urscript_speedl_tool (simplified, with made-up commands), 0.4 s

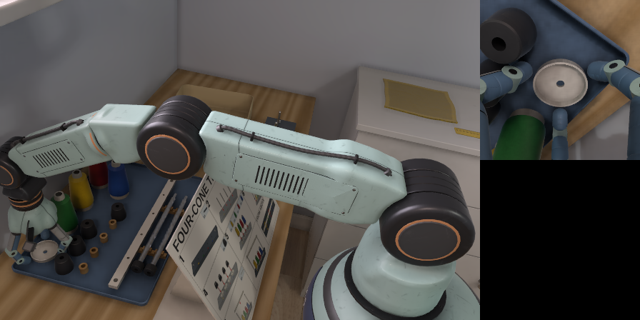R -368 731 560, 0 100 2, -98 0 18, 64, tips 0 -40 146, 35 20 147, -34 20 146. Base. Camera 751, 6 61 79, 99 -10 0

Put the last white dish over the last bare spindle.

speedl(in_tool([0.000, -0.001, 0.003, 0.00, 0.00, 0.00]), a=5)
rq_move(156)
set_thumb([0.000, 0.014, 0.001])
set_index([-0.010, -0.005, -0.001])
set_middle([0.009, -0.004, 0.000])
set_base([0.000, 0.000, 0.000])
